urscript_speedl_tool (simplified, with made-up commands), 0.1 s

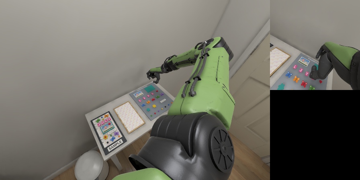R 122 586 610, -18 97 -17, -63 2 78, 18, tips 17 24 107, 17 70 108, 6 43 74, -10 40 66. Base. Head -51 48. Camera 776, 0 75 67, 100 0 0

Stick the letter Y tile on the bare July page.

speedl(in_tool([-0.020, 0.009, 0.091, 0.00, 0.00, 0.00]), a=5)
rq_move(209)
set_thumb([0.000, 0.000, 0.000])
set_index([0.000, 0.000, 0.000])
set_middle([0.000, 0.000, 0.000])
set_ring([0.000, 0.000, 0.000])
set_base([0.000, 0.000, 0.00])
set_head([0.00, 0.00])
